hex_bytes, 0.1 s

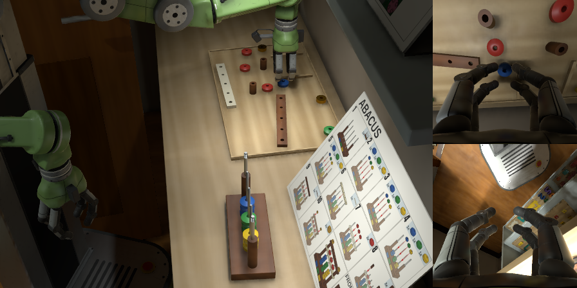R -337 918 800, 0 100 0, 69 0 72, 30, tips 18 -23 146, 18 23 147, -18 23 147, -18 -23 147. L 155 931 1346, 0 100 0, -1 0 100, 22, tips 18 19 147, 18 -19 147, -18 -19 147, -18 19 146. Base. Camera 982, -2 66 75, 100 4 0

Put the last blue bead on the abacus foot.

800800800800800800C2F8008008008008008008008008008008008007F7804856800800800D32800800800800800800800800800800800800800800800
